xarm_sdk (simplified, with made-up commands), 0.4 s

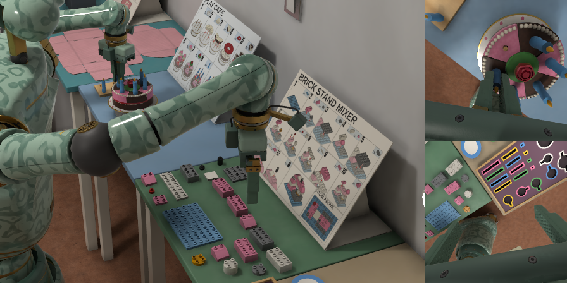R 603 -356 339, 0 0 -100, 0 -100 0, 110. L 301 546 117, 0 0 -100, 76 -65 0, 10. Base. Camera 461 -1454 1081, 6 86 -51, 100 -6 1
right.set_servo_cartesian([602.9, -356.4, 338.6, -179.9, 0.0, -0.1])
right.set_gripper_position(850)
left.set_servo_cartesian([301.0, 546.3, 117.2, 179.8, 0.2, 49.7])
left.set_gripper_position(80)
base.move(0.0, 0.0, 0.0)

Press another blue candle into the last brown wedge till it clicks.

right.set_servo_cartesian([603.6, -355.6, 338.7, -180.0, 0.0, -0.1])
left.set_servo_cartesian([302.0, 547.2, 116.0, 179.7, 0.1, 49.8])
left.set_gripper_position(181)
base.move(0.2, 0.1, 0.0)
